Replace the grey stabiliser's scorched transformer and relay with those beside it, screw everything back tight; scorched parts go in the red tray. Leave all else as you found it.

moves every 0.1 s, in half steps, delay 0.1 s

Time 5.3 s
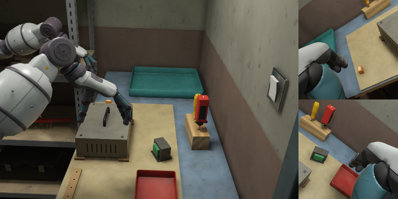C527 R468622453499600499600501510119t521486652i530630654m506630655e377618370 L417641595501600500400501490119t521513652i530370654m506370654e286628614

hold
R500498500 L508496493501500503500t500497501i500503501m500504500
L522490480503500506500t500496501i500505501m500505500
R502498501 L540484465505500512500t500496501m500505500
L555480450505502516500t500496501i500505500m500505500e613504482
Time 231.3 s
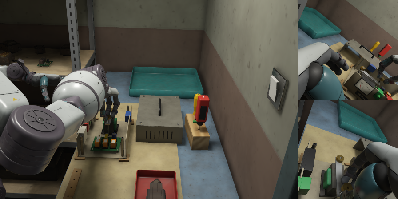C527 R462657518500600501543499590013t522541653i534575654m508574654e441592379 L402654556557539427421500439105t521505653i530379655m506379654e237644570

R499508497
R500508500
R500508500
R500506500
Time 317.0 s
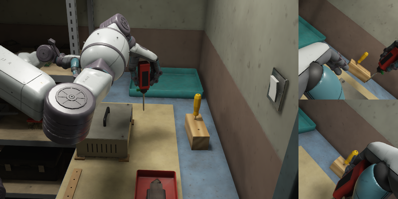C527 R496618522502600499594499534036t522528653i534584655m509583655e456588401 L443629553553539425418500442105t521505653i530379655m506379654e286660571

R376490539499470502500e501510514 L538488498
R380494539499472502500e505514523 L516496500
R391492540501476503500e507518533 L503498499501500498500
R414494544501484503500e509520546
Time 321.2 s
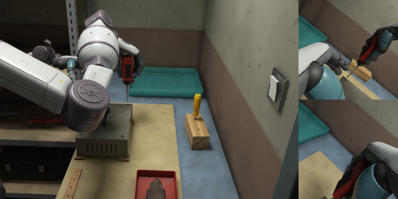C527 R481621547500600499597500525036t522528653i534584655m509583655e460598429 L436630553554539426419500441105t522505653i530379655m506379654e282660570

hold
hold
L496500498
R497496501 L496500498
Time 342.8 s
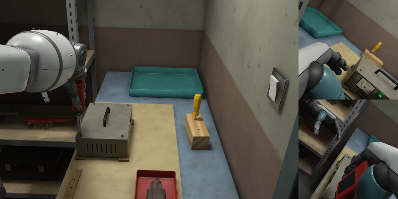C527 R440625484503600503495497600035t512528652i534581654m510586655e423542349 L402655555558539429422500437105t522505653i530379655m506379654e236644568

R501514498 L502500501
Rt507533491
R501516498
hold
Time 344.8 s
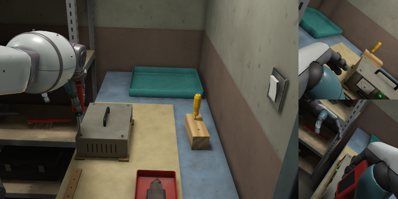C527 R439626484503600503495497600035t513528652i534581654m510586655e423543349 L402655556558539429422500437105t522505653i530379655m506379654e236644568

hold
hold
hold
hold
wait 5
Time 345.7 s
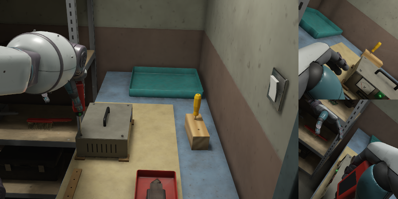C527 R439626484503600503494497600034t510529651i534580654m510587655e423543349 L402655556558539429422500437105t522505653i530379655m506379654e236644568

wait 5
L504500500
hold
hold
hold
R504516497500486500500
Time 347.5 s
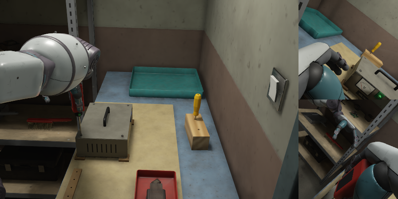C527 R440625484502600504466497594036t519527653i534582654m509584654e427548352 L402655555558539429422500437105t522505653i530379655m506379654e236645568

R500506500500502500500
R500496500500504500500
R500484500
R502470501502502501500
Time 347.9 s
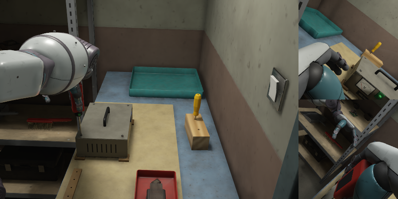C527 R440625484502600503467498594036t519527653i534583655m509584654e427548352 L402655556558539429422500437105t522505653i530379655m506379654e236645568

R507466499502510501500
R516470500502520501500 L498502499
R530480500500534500500
R543492501499548502500
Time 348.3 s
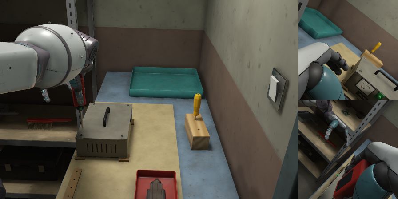C527 R442619484502600504475497597036t520527653i534583655m509584654e425544350 L402655556558539429422500437105t522505653i530379655m506379654e236645568

R548498499499554502500
R548500499500556500500
R549498502501558498500
R549498502501558498500
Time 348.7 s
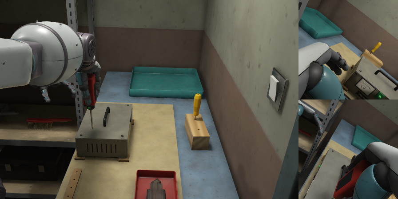C527 R452618484502600502513497599036t520527653i534583655m509584654e423541349 L403655555558539429422500437105t522505653i530379655m506379654e236645568

R550498500501556498500
R550498500501556498500
R552498501501558498500
R551498503499558497500
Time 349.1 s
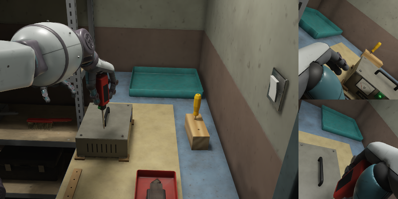C527 R464618484503600502557497582036t520527653i534583655m509584654e424543350 L402655555558539429422500437105t522505653i530379655m506379654e236645568

R549498502498556499500
R550500500498556499500e537544532
R547502501498556499500e541548538
R545502502499554497500
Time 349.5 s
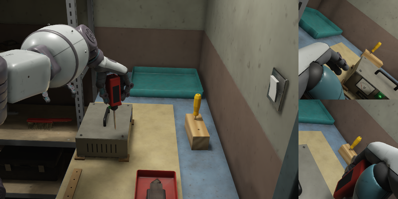C527 R474618484503600500586497552036t520527653i534583655m509584654e430552355 L402655555558539429422500437105t522505653i530379655m506379654e236645568

R530510500498536499500
R513518501498514499500
R504514500
hold
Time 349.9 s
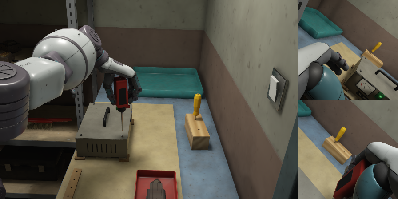C527 R480621484503600499595497532036t520527653i534583655m509584654e436559361 L403655556558539429422500437105t522505653i530379655m506379654e236645568

hold
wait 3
L498500499
hold
hold
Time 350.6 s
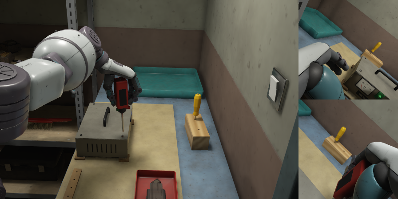C527 R480621484504600499595497532036t520527653i534583655m509584654e436560361 L402655555558539429422500437105t522505653i530379655m506379654e236645568

hold
R501500494501486503500
R501504489500476504500t503535490i498484495m499482494
R500504491501482503500 L498500499
R499506497
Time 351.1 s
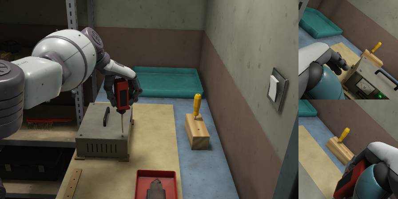C527 R480621483502600499591498541036t520527653i534583655m509584654e434557359 L402655556558539429422500437105t522505653i530379655m506379654e236644568

R501506498
R502506501
R500506500
R500508500
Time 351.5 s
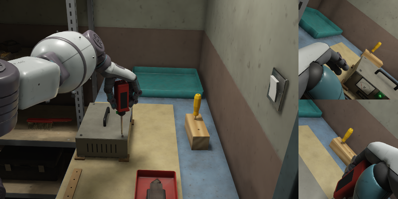C527 R480623483502600500590499543036t519527653i534583655m509584655e433556358 L402655555558539429422500437105t522505653i530379655m506379654e236644568

R500508500
R498514499
R500516500
R501516498
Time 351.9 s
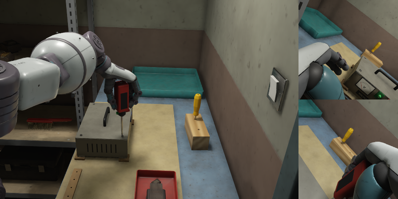C527 R480624483502600500590498543036t518527653i534582654m509584655e433557358 L402655555558539429422500437105t522505653i530379655m506379654e236644568

hold
R499518497
Rt506535490m499482493
R500518500
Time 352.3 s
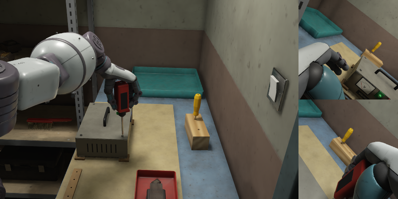C527 R480624483503600500590498543036t518527653i534582654m509584655e433557358 L402655555558539429422500437105t522505653i530379655m506379654e236644568

R502518501501500503500
hold
hold
R499518497
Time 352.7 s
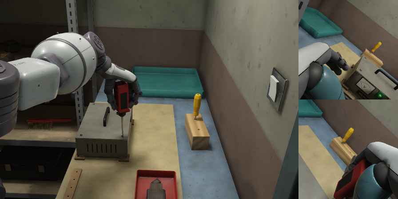C527 R480624483502600500590498544036t519527653i534582654m509584654e433557358 L402655555558539429422500437105t522505653i530379655m506379654e236644568

hold
hold
R500518500
hold
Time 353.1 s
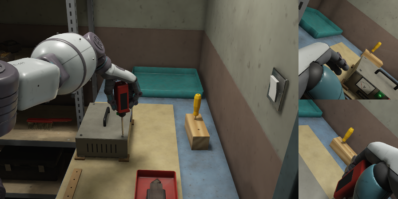C527 R480624483502600500590498544036t519527653i534582654m509584654e433557358 L402655555558539429422500437105t522505653i530379655m506379654e236644568

hold
R501518498
hold
R498518499
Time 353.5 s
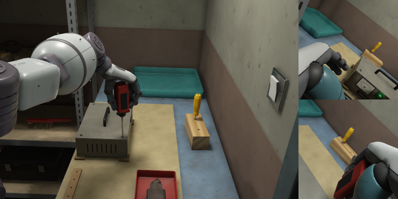C527 R480625483502600500590499544036t519527653i534582654m509584654e433557358 L402655555558539429422500437105t522505653i530379655m506379654e236644568

hold
R503520499
hold
hold
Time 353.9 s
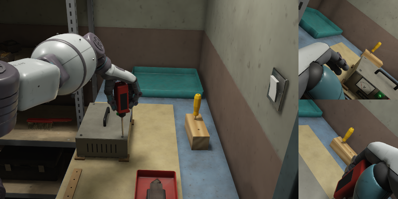C527 R480625483502600500590498544036t519527653i534582654m509584654e433557358 L402655555558539429422500437105t522505653i530379655m506379654e236644568

hold
hold
R500518500
hold
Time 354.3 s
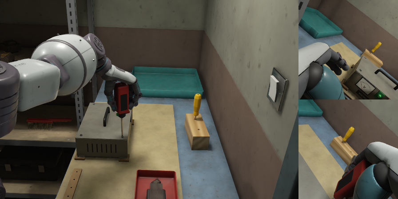C527 R480625483501600500590499544036t519527653i534582654m509584654e433557358 L402655555558539429422500437105t522505653i530379655m506379654e236644568

R498516499
R500516500
hold
hold
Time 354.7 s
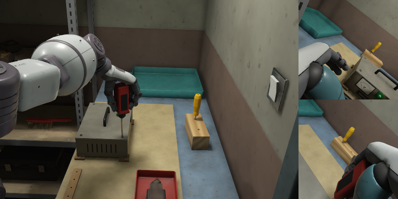C527 R480626483502600500590499544035t517528653i534582654m510585654e433557358 L402655555558539429422500437105t522505653i530379655m506379654e236644568

Rt510535490m498480493
hold
Rt514534490m497478492
hold
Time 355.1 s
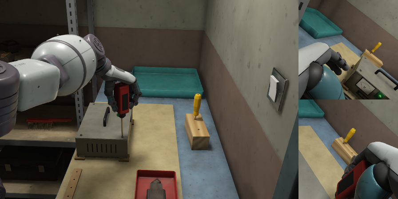C527 R480626484502600501589498545035t513528652i534581654m510586655e433557358 L402655556558539429422500437105t522505653i530379655m506379654e236644568

hold
Rt516534490
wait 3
Rt517535490
hold
L503500499
hold
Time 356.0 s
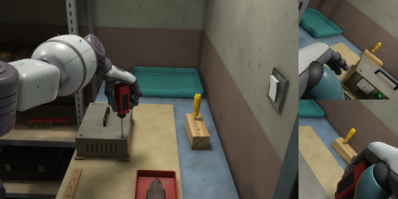C527 R480626483502600501589498546035t514528652i534581654m510586655e433557358 L402655555558539429422500437105t522505653i530379655m506379654e236644568

Rt518535490
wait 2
R500514496497488501500t519535490
R499512497497470501500
R499512497499464502500
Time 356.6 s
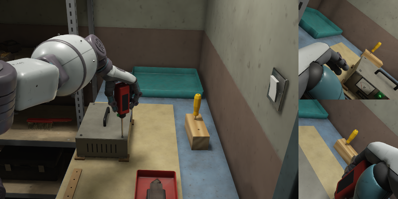C527 R480626483502600500585498553036t517528653i534582654m509585655e433556357 L402655555558539429422500437105t522505653i530379655m506379654e236644568

R498512499502464501500
R500512500502462501500t511536489i497483495m499482493
R499512502500464500500 L502502501
R500512500500478500500t503536489m499486494
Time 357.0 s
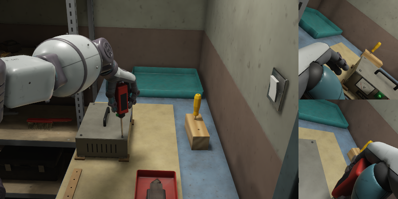C527 R480626483502600500566499575035t528526653i533584654m508580654e430552355 L402655555558539429422500437105t522505653i530379655m506379654e236644568

hold
Rt498536489m500488495
hold
R501510498t497536489
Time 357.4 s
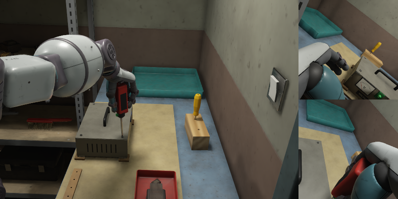C527 R480626483502600500561499579035t529527653i532584654m508580653e430551354 L402655555558539429422500437105t522505653i530379655m506379654e236645568

R500502500
R500490500500502500500t497536490
R500478500
R502468501
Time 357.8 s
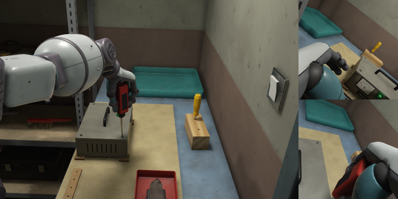C527 R480625483501600500562499579036t525527653i532584654m509582654e429551354 L402655555558539429422500437105t522505653i530379655m506379654e236645568

R510466508502506501500
R524472515502514501500t500535489i499482495m499484494
R556486531499528502500 L500502500
R588498548499542502500e564572567
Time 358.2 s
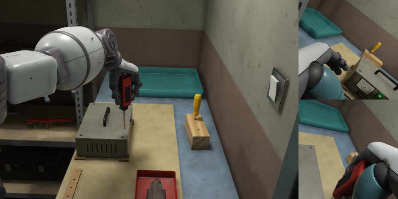C527 R484618485501600501568499574036t523527653i533583654m508583655e431552355 L402655555558539429422500437105t522505653i530379655m506379654e236645568

R607506563500552500500e577584593
R615506568498556499500t500535489i498483495m500483493e579584610
R615504568499558497500e575580621
R616504566499558497500e570570630
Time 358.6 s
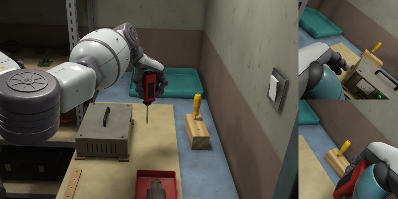C527 R507619498500600500590500543036t521527653i533583655m509583655e445568373 L403655555558539429422500437105t522505653i530379655m506379654e236645568

R617508562498558499500e563558635
R619506557497556496500e554542635
R623512542497536496500e540524613
R625520530e530512587
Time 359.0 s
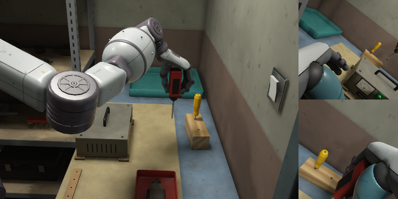C527 R533621511500600500600500503036t520527653i533583655m509584655e459580401 L403655555558539429422500437105t522505653i530379655m506379654e236645568

R616518514e521504566
R597520506e514504553
R567522503e508504534
R535528503
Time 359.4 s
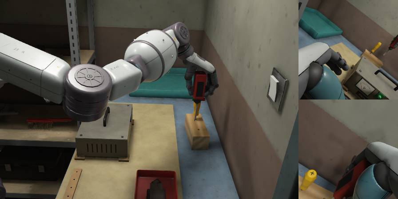C527 R554624513500600499600501501036t520527653i533583655m509584655e464582417 L403655555558539429422500437105t522505653i530379655m506379654e236645568

R515528501
R507524499
R501516498
Rt501535489i499484495
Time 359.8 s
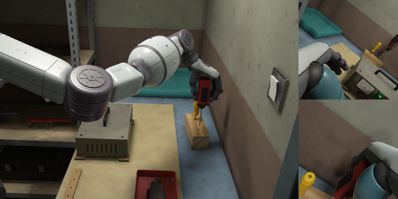C527 R559631514501600499600499501036t520527653i533583655m509584655e464584420 L402655555558539429422500437105t522505653i530379655m506379654e236645568

R500500500
hold
hold
hold
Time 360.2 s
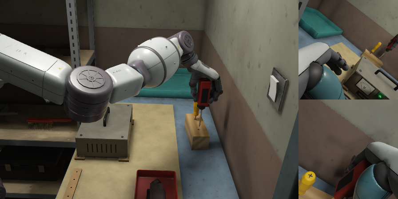C527 R559632514501600499600499501036t518528653i534582654m510584655e464584420 L402655555558539429422500437105t522505653i530379655m506379654e236645568

L498500499
hold
L497500501
hold
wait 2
